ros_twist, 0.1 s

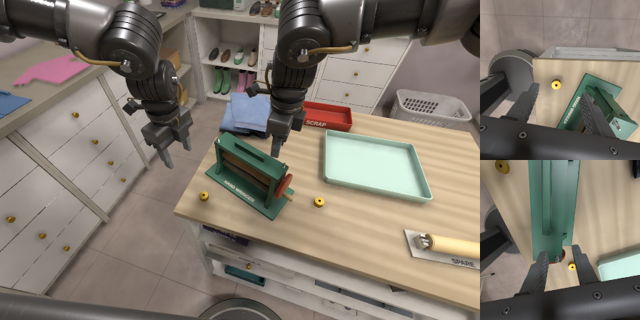R 510 -50 202, -1 0 -100, 96 -29 -1, 36. L 477 207 179, 0 0 -100, 92 -40 0, 62. Base. Camera 128 8 589, 65 7 -76, 10 -99 0

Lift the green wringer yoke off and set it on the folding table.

right_twist: {linear: {x: 0.042, y: 0.181, z: -0.015}, angular: {x: 0.00, y: -0.02, z: -0.74}}
right_gripper: {position: 0.036}
left_twist: {linear: {x: 0.012, y: 0.031, z: 0.047}, angular: {x: 0.00, y: -0.04, z: -0.27}}
left_gripper: {position: 0.062}
cmd_vel: {linear: {x: 0.000, y: 0.000}, angular: {z: 0.00}}
